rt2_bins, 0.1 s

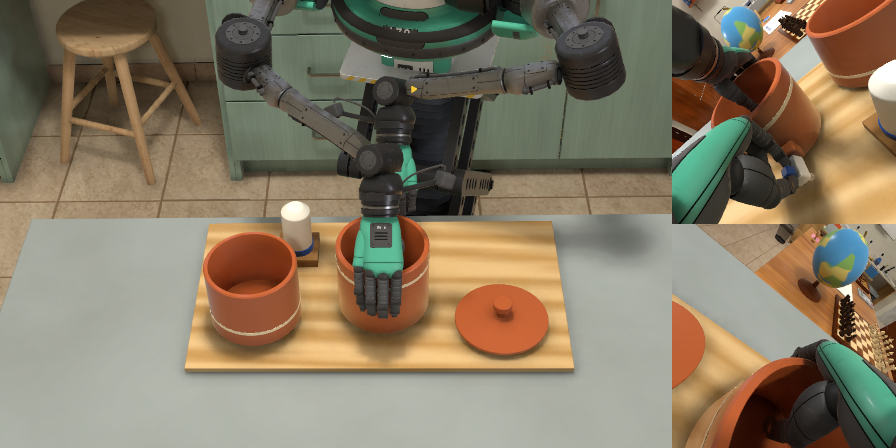R 607 108 89, 0 0 -100, 97 25 0, 50, tips 15 14 124, 21 79 125, 4 79 125, -12 80 122, -28 82 109. L 444 53 88, 8 2 -100, -97 -23 -8, 2, tips 16 -35 125, 16 -60 125, 6 -44 68, -10 -42 60, -21 -41 54. Base. Camera 1785 442 1398, -69 -24 -68, -29 95 -4

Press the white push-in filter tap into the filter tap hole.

0 128 128 128 128 128 128 121 128 128 128 128 128 128 128 128 128 128 128 128 128 128 128 128 128 128 128 128 128 255 128 128 128 128 128 128 128 128 128 128 128 128 128 128 128 128 128 128
